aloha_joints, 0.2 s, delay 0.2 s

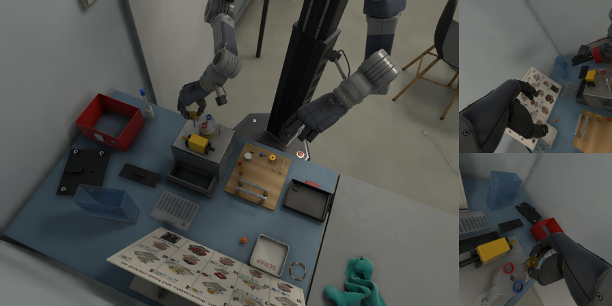R joints 3 28 -50 78 -15 -93 83, 507 -77 222, 0 0 -100, 76 -65 0, 18, tips 14 30 124, 24 63 125, 6 61 125, -10 43 56, -22 42 51. L joints 74 24 -52 119 47 -83 -20, 457 270 414, 25 -9 -97, -91 33 -26, 64, tips 15 -7 125, 24 -86 126, 7 -86 126, -10 -41 66, -21 -39 59. Torso joints 810. Base. Camera 898 404 1068, -38 -30 -88, -67 74 4
[1.291, 0.416, -0.900, 2.084, 0.813, -1.456, -0.356, 0.67, 0.015, -0.007, 0.125, 0.024, -0.086, 0.126, 0.007, -0.086, 0.126, -0.010, -0.041, 0.066, -0.021, -0.039, 0.059, 0.060, 0.489, -0.881, 1.362, -0.270, -1.620, 1.457, 0.18, 0.014, 0.030, 0.124, 0.024, 0.063, 0.125, 0.006, 0.061, 0.125, -0.010, 0.043, 0.056, -0.022, 0.042, 0.051, 0.810, 0.000, 0.000, 0.000]

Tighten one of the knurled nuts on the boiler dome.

[1.292, 0.416, -0.900, 2.083, 0.814, -1.456, -0.356, 0.67, 0.015, -0.007, 0.125, 0.024, -0.086, 0.126, 0.007, -0.087, 0.126, -0.010, -0.040, 0.065, -0.021, -0.039, 0.059, 0.059, 0.489, -0.879, 1.362, -0.270, -1.622, 1.455, 0.03, 0.019, 0.044, 0.120, 0.023, 0.055, 0.123, 0.005, 0.056, 0.123, -0.011, 0.044, 0.055, -0.021, 0.042, 0.051, 0.810, 0.000, 0.000, -0.001]
